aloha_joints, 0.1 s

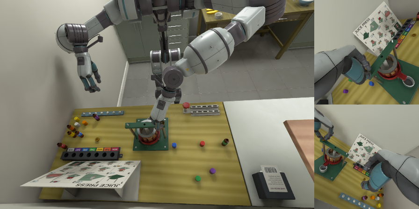R joints 40 68 -16 131 60 -89 43, 537 -350 367, 3 0 -100, 100 0 3, 41, tips 21 27 153, 34 89 154, 9 88 155. L joints 111 30 -116 101 66 -45 60, 710 -17 241, 0 0 -100, -89 45 0, 5, tips 24 -46 151, 33 -66 153, 8 -75 154. Torso joints 571. Base. Camera 1045 54 899, -55 -12 -82, -2 99 -13
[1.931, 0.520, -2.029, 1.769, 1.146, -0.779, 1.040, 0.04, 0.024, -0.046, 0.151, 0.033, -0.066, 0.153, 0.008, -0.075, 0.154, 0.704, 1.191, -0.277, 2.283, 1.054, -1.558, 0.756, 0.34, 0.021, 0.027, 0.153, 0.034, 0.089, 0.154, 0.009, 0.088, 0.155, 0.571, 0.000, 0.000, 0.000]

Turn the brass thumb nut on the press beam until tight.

[1.925, 0.542, -2.041, 1.715, 1.370, -0.625, 0.606, 0.00, 0.024, -0.063, 0.145, 0.031, -0.059, 0.150, 0.008, -0.063, 0.148, 0.712, 1.187, -0.281, 2.280, 1.052, -1.563, 0.754, 0.34, 0.021, 0.028, 0.153, 0.033, 0.089, 0.155, 0.009, 0.089, 0.155, 0.570, 0.000, 0.000, 0.000]
